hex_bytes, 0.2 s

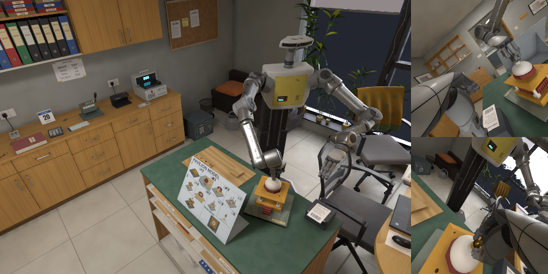R 337 963 1022, -1 100 0, 61 1 79, 14, tips 16 34 134, 26 65 136, 6 62 135, -11 43 68. L 604 951 1011, -29 91 -30, 62 42 66, 104, tips 9 10 133, 25 -112 135, 6 -113 135, -11 -113 131. Base. Camera 1183, -3 56 83, 100 5 0

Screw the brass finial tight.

8077F4805808802D3DFFF8038117FC7F87E37F980080080080080D7F38097F9801800800800000800800800800800800800800800800800800800800800
